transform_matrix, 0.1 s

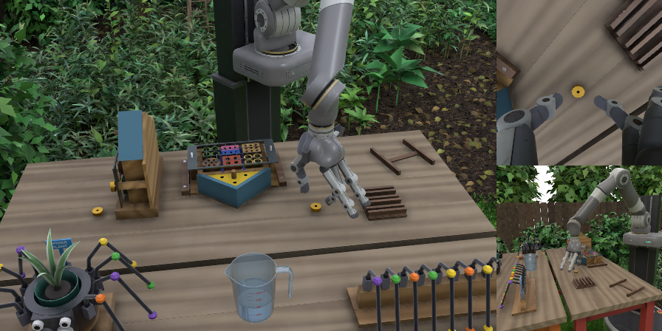R 510 -286 62, 0 0 -100, 99 13 0, 53, tips 0 -41 176, 30 121 160, 0 36 178, -30 124 157. Base. Camera 1219 -1091 863, -64 53 -56, 65 76 -4
matrix: -0.130 0.991 -0.004 0.510 0.991 0.130 -0.004 -0.286 -0.004 -0.004 -1.000 0.062; gripper: 0.053; thumb: 0.000 -0.041 0.176; index: 0.030 0.121 0.160; middle: 0.000 0.036 0.178; ring: -0.030 0.124 0.157
base: 0.000 0.000 0.000

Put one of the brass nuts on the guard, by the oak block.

matrix: -0.127 0.992 -0.001 0.510 0.992 0.127 -0.006 -0.286 -0.005 -0.001 -1.000 0.063; gripper: 0.055; thumb: 0.000 -0.039 0.176; index: 0.030 0.124 0.157; middle: 0.000 0.039 0.179; ring: -0.030 0.124 0.158
